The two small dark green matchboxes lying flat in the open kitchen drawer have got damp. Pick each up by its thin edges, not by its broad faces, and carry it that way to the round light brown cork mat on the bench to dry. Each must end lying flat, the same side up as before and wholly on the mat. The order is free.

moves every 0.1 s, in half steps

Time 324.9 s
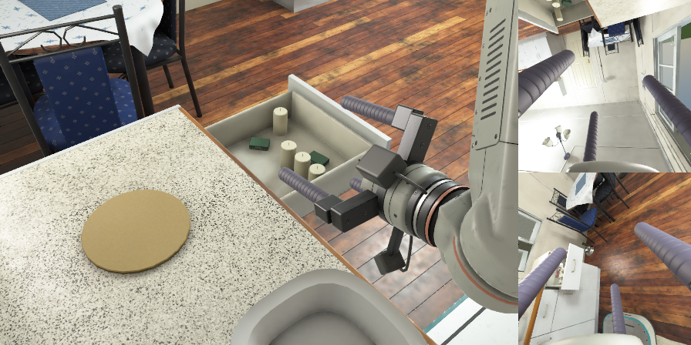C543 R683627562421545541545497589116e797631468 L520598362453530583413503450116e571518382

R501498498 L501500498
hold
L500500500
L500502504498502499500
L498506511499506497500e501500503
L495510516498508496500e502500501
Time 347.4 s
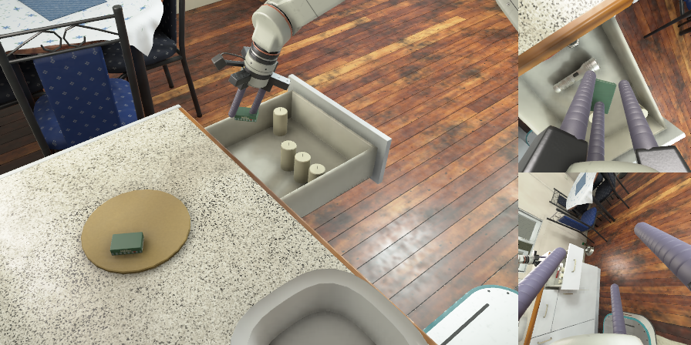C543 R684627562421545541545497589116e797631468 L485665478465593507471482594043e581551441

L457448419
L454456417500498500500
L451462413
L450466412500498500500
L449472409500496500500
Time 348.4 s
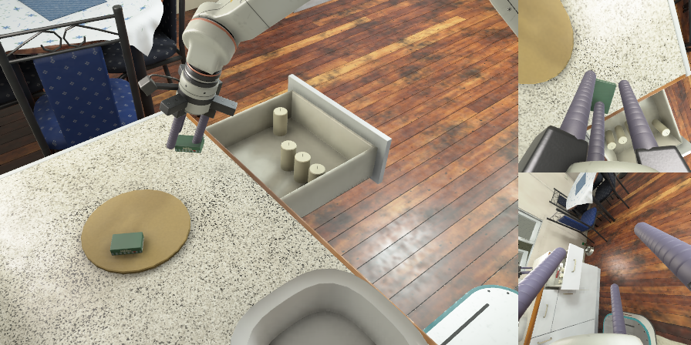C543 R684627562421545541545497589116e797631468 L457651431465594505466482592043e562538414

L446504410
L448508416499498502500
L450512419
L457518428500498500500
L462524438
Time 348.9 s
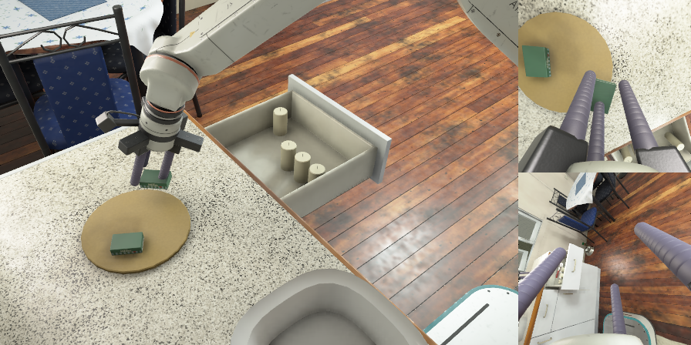C543 R683627562421545541545497589116e797631468 L443655409465594504464482592043e549543401

L469528449
L477528461
L486528473
L493526484
L498520492
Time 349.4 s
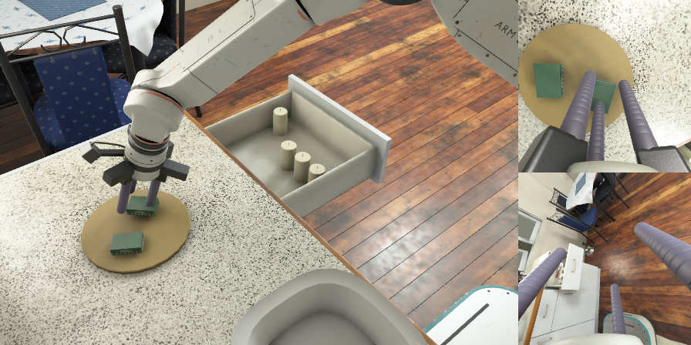C543 R683627562421545541545497589116e797631468 L438663401465594504464482592043e542549395

L499512495
L501506498
L501500498500500500513
hold
hold
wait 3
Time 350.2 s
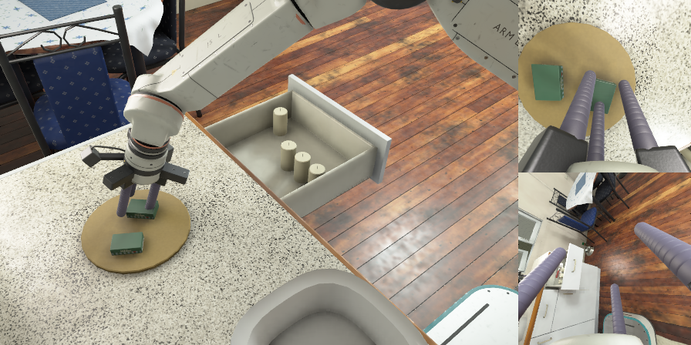C543 R684627562421545541545497589116e797631468 L438664401465594504464482592043e542550394

hold
hold
hold
L503498499
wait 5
L503498499
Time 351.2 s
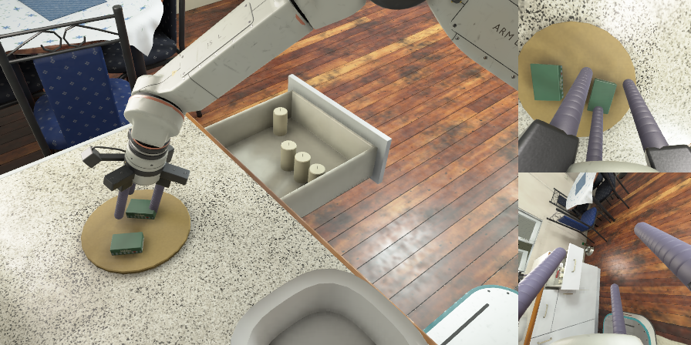C543 R683627562421545541545497589116e797631468 L438665401465594504464482592056e542550395

hold
hold
hold
L506482497
L512462495500500500540
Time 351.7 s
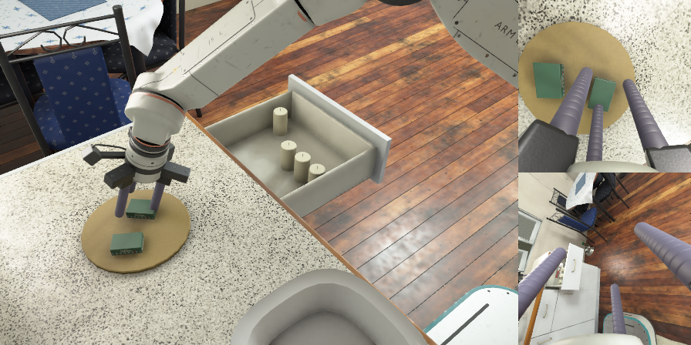C543 R683627562421545541545497589116e797631468 L439662401465594504464482592056e542549394

L518438497500500500540
L522420494500500500540
L525416494500500500540
L525424494500500500539e537460503
L519438495e531470507
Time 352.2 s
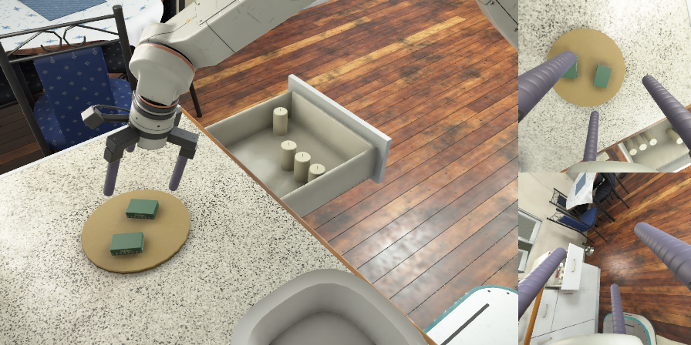C543 R684627562421545541545497589116e797631468 L444642400465593505464482592116e552536394

L515454495
L506474497
hold
hold
L501500498
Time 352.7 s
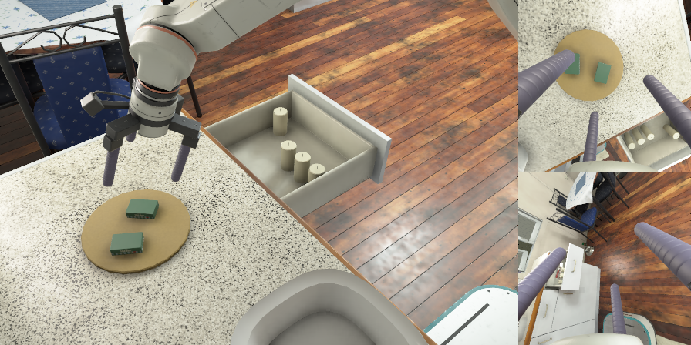C543 R683627562421545541545497589116e797631468 L445638400465594504464482592116e555533394

hold
hold
hold
hold
hold
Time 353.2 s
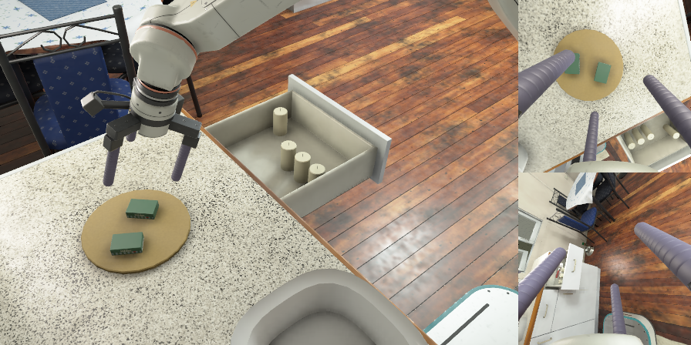C543 R683627562421545541545497589116e797631468 L446638400465594504464482592116e555533394

hold
hold
hold
hold
hold
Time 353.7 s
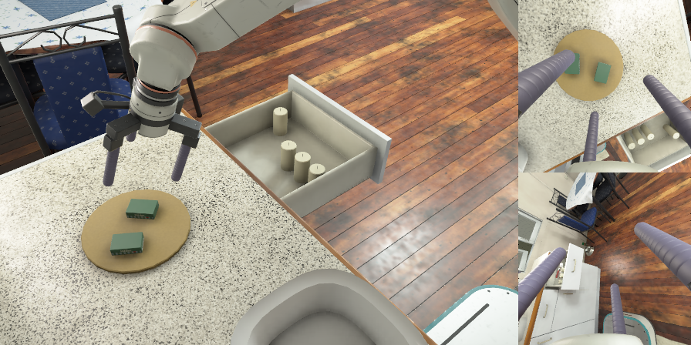C543 R683627562421545541545497589116e797631468 L446638400465594504464482592116e555533394

done
